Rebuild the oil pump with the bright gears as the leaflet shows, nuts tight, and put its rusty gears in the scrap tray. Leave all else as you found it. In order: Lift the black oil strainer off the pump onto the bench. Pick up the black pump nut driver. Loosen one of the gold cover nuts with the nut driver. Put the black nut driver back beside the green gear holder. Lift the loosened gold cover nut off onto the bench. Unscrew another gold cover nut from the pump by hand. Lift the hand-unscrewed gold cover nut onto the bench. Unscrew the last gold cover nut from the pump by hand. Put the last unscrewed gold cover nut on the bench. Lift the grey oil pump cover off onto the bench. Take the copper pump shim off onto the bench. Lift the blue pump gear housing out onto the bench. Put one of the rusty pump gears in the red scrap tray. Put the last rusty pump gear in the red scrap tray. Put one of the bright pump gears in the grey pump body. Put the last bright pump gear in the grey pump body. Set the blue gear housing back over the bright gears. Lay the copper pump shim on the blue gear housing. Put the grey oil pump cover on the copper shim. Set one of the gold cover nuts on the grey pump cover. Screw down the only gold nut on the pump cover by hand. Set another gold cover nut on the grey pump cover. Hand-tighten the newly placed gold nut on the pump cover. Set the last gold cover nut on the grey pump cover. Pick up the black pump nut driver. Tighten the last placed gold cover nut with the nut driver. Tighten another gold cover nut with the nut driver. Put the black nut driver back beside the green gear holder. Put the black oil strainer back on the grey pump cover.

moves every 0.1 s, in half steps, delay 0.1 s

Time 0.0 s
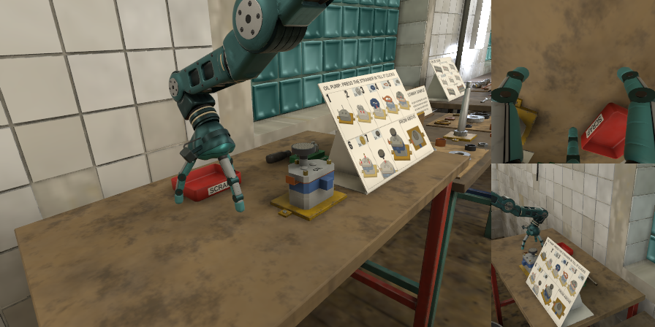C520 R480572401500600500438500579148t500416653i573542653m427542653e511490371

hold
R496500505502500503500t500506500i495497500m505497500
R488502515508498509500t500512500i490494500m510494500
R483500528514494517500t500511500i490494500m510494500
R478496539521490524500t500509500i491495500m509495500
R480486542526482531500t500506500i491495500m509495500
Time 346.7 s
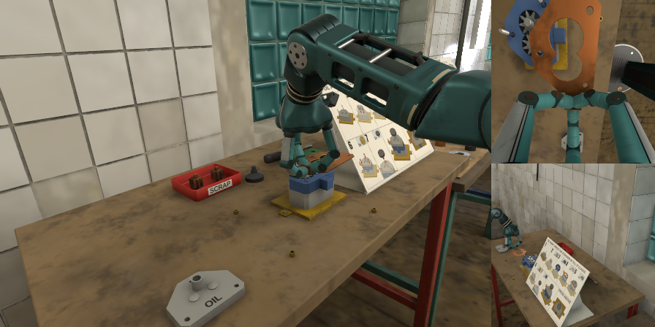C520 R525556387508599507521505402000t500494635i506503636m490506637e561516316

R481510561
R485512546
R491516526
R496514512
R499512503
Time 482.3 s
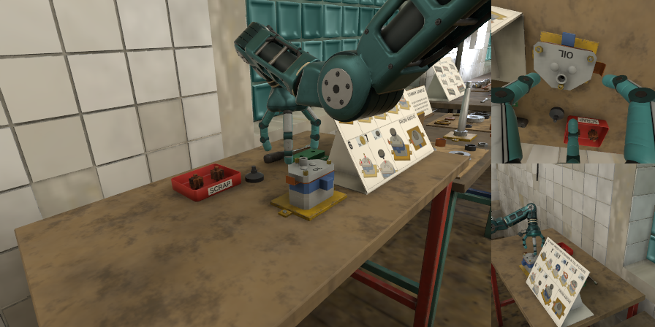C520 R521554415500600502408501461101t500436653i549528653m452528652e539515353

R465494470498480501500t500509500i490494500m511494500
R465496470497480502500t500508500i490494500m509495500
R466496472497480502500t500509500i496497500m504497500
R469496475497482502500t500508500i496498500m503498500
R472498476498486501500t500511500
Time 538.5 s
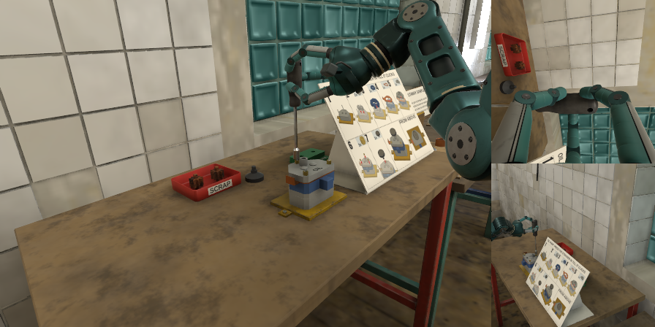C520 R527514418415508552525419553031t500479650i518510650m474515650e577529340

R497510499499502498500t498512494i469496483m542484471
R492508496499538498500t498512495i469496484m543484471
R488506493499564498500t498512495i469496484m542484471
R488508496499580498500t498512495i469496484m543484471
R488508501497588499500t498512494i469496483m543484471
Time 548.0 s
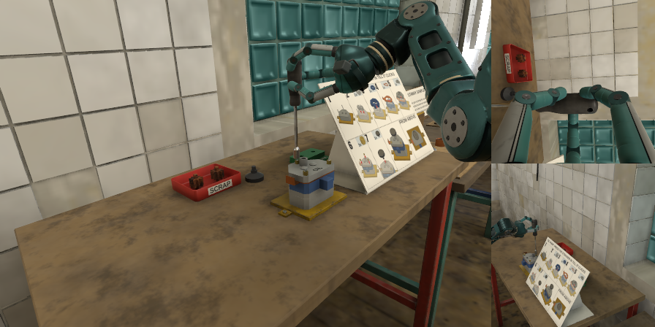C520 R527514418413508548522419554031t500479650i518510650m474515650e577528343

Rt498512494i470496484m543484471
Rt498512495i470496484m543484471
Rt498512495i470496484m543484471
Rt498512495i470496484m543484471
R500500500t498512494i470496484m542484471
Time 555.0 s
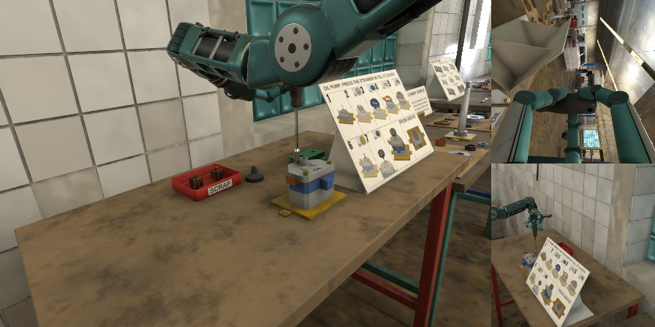C520 R526515422594508532525419447031t500479650i518510650m474515650e523502348

R500496493500456500500t498512494i470496484m543484471
R503494491500446500500t498512494i470496484m543484471
R502498489500434500500t498512494i470496484m543484471
R503500491500426500500t498512495i470496484m543484471
R506498491502420499500t498512495i470496484m543484471
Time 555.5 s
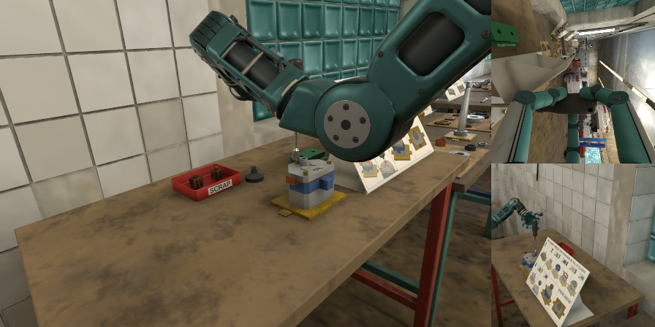C520 R525515421566510575549419468031t500479650i518510650m474515650e539525332

R509498492502416499500t498512495i470496484m543484471
R510496490502414499500t498512494i470496484m542484471
R509496492502414499500t498512494i470496484m542484471
R508496494502414499500t498512494i470496484m542484471
R509498496500412500500t498512494i470496484m542484471
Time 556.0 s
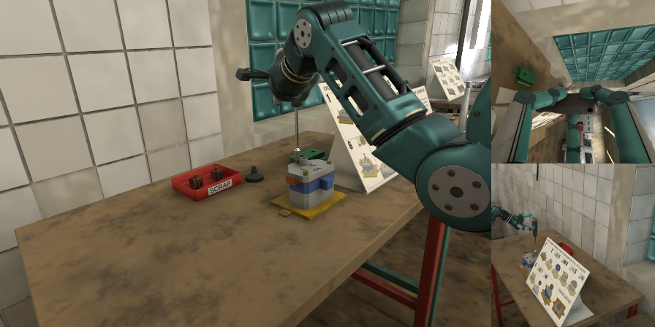C520 R526514420497509600558419509031t500479650i518510650m474515650e562537320

R511498498500412500500t498512494i470496484m543484471
R510498500501412502500t498512494i470496484m543484471
R509498503501412502500t498512494i470496484m542484471
R511498505500414500500t498512495i470496484m542484471
R512498507500420500500t498512495i470496484m542484471
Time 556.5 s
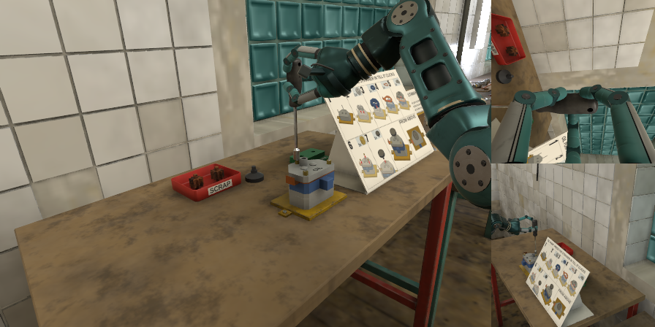C520 R526514418429508570536419546031t500479650i518510650m474515650e574534332

R511498505500438500500t498512495i470496484m543484471
R507498503500468500500t498512494i470496484m542484471
R500498500499490498500t498512494i470496484m542484471
Rt498512494i470496484m542484471
R499500498t498512494i470496484m542484471
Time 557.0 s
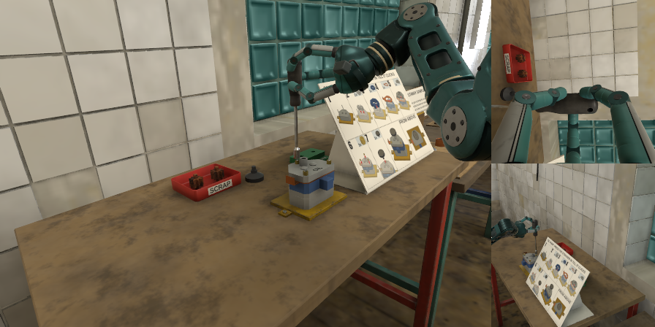C520 R527514418412508547522419554031t500479650i518510650m474515650e577528343

R500502500t498512494i470496484m542484471
Rt498512494i470496484m542484471
Rt498512495i470496484m542484471
Rt498512495i470496484m542484471
Rt498512495i470496484m542484471
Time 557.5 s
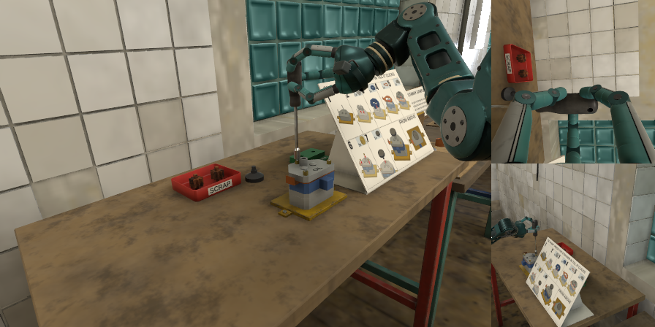C520 R527514418412508547522419555031t500479650i518510650m474515650e577528343

Rt498512494i470496484m542484471
R500500500t498512494i470496484m542484471
R501502502t498512494i470496484m542484471
R501504502t498512494i470496484m542484471
R500506500t498512494i470496484m542484471
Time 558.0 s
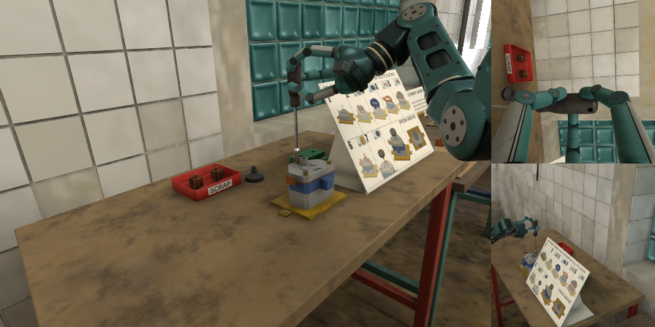C520 R527515418412508547522419555031t500479650i518510650m474515650e577528343

R499506498500502500500t498512494i470496484m542484471
R499506498500506500500t498512495i470496484m542484471
R499504498500514500500t498512495i470496484m542484471
R497506499500524500500t498511495i470496484m542484471
R494506499500536500500t498512494i470496484m542484471
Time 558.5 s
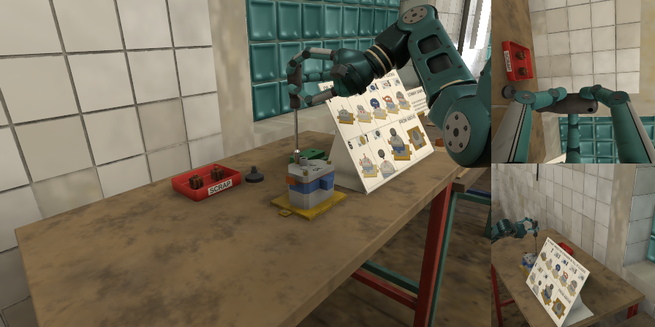C520 R527515418417508555527419552031t500479650i518510650m474515650e576530339

R492506498499546498500t498512494i470496484m542484471
R492504498500554500500t498512494i470496484m542484471
R492500498500558500500t498512494i470496484m542484471
R493500497500558500500t498512495i470496484m542484471
R494500499500558500500t498511495i470496484m543484471
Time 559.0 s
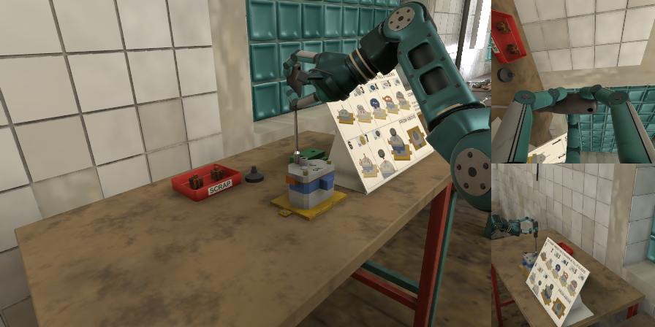C520 R526516419450509586547419535031t500479650i518510650m474515650e570537323

R496500501501548502500t498511495i470496484m543484471
R497498499501526502500t498512494i470496484m543484471
Rt498512495i470496484m543484471
Rt498512495i470496484m543484471
Rt498512495i470496484m543484471
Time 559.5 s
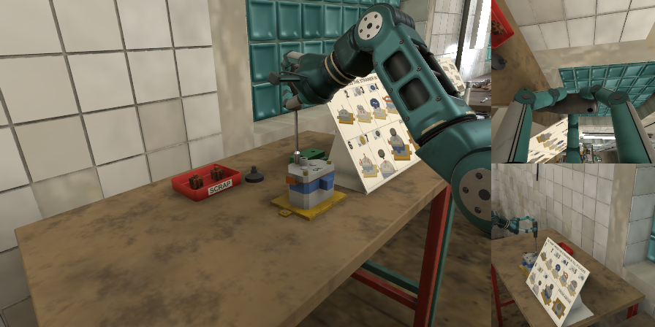C520 R526516419470508595554419524031t500479650i518510650m474515650e568538319

Rt498512494i470496484m543484471
R500500500500504500500t498512494i470496484m543484471
R496502501500522500500t498512494i470496484m543484471
R494504502500544500500t498512494i470496484m543484471
R491504501500556500500t498511495i470496484m543484471
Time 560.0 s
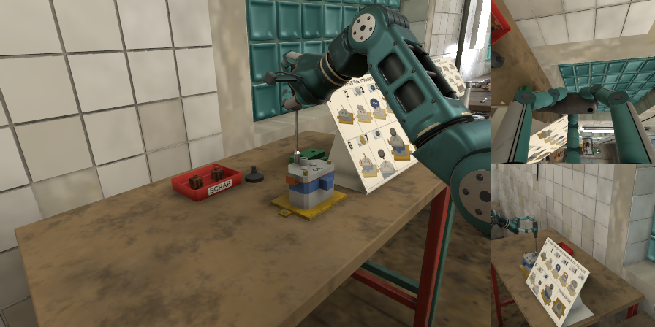C520 R526517420484508598557419516031t500479650i518510650m474515650e566538318

R492504503500556500500t498511495i470496484m543484471
R494504502500538500500t498511495i470496484m543484471
Rt498511495i470496484m543484471
R503502501498504501500t498511495i470496484m543484471
R503502501t498511495i470496484m543484471
